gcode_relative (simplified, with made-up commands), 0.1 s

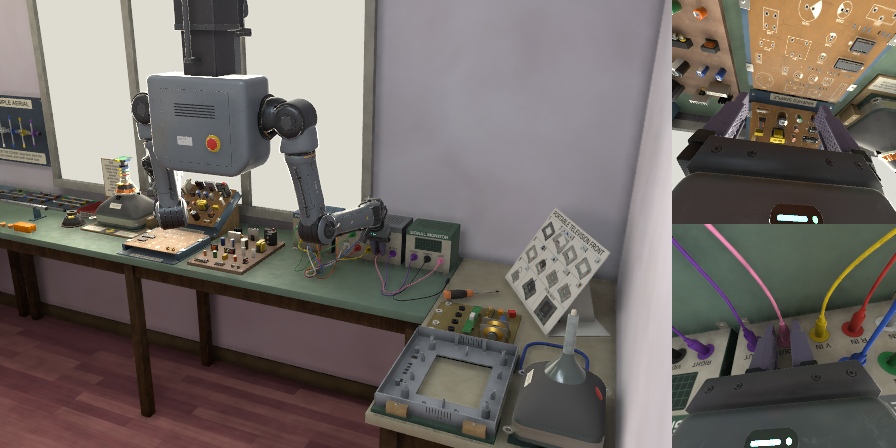R 513 -354 55, 39 -1 -92, 2 100 0, 21. L 336 439 184, 39 -1 -92, 2 100 0, 94. Base. Camera -1499 -1006 887, 87 36 -33, 38 -92 0

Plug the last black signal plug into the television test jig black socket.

T1 G91 G1 X-0.3 Y0.5 Z1.1 A0.0 B0.0 C0.0 S27.6
